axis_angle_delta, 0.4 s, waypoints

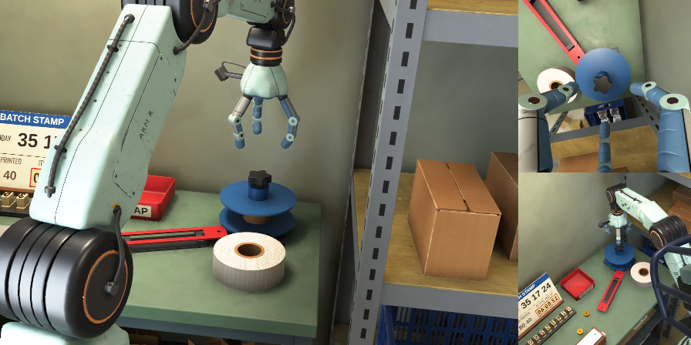R 524 -261 203, -1 0 -100, 57 -82 -1, 84, tips 0 -50 146, 43 25 146, -43 25 146. Base. Camera -643 -159 659, 91 -8 -41, -6 -100 5

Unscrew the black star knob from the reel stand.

position: -0.3 -0.1 -1.5; rotation: 0.00 0.00 -1.00 32.6; gripper: 6.4; thumb: 0.0 1.1 -0.1; index: -1.2 -0.7 -0.1; middle: 1.2 -0.7 -0.1
base: 0.0 0.0 0.0
